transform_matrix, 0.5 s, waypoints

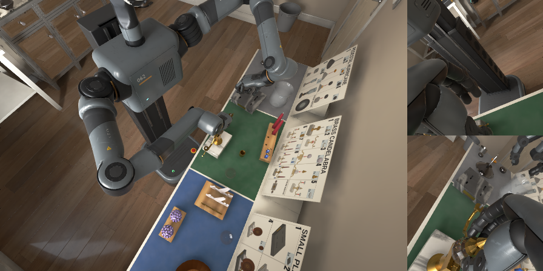R 379 99 191, -1 -1 -100, -9 100 -1, 28, tips 15 24 124, 25 68 125, 6 69 125, -13 42 57. L 377 302 269, -1 1 -100, 90 43 -1, 45, tips 17 -16 124, 26 -77 125, 6 -78 125, -13 -40 67. Base. Camera 626 -285 996, -30 33 -89, 74 67 0
right matrix: -0.996 -0.093 -0.008 0.379 -0.093 0.996 -0.009 0.099 0.009 -0.008 -1.000 0.191; gripper: 0.028; thumb: 0.015 0.024 0.124; index: 0.025 0.068 0.125; middle: 0.006 0.069 0.125; ring: -0.013 0.042 0.057
left matrix: -0.431 0.902 -0.011 0.377 0.902 0.431 0.010 0.302 0.014 -0.006 -1.000 0.269; gripper: 0.045; thumb: 0.017 -0.016 0.124; index: 0.026 -0.077 0.125; middle: 0.006 -0.078 0.125; ring: -0.013 -0.040 0.067
base: 0.000 0.000 0.000

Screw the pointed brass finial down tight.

right matrix: -0.498 -0.867 -0.005 0.379 -0.867 0.498 -0.015 0.101 0.016 -0.004 -1.000 0.193; thumb: 0.016 0.024 0.124; middle: 0.006 0.068 0.125; ring: -0.013 0.040 0.066
left matrix: -0.431 0.902 -0.011 0.377 0.902 0.431 0.010 0.302 0.013 -0.006 -1.000 0.270; gripper: 0.046; index: 0.026 -0.078 0.125; ring: -0.013 -0.041 0.066
